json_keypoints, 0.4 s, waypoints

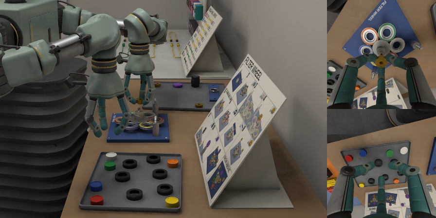R 411 -329 133, 0 0 -100, 50 87 0, 37, tips 0 -27 146, 23 13 147, -23 13 147. L 418 5 102, 1 0 -100, 0 100 0, 24, tips 0 19 146, 18 -10 146, -17 -10 146. Base. Camera 753 -1381 573, -17 93 -33, 98 19 1
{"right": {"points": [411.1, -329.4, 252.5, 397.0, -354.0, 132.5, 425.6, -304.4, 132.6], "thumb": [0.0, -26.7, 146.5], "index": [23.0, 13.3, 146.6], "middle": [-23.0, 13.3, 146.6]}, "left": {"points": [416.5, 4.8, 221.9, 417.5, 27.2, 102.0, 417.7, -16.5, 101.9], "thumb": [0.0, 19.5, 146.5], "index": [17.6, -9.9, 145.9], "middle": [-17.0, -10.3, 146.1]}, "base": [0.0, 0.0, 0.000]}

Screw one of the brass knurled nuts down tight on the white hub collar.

{"right": {"points": [411.4, -329.7, 252.4, 397.4, -354.4, 132.3, 425.9, -304.7, 132.5], "thumb": [0.0, -26.0, 146.9], "index": [22.7, 13.7, 147.1], "middle": [-22.7, 13.7, 147.1]}, "left": {"points": [412.0, 5.8, 221.3, 411.4, 20.8, 101.4, 412.6, -8.1, 101.2], "thumb": [0.0, 7.7, 141.2], "index": [3.6, -2.9, 138.9], "middle": [-4.1, -0.3, 138.1]}, "base": [0.2, 0.0, 0.000]}
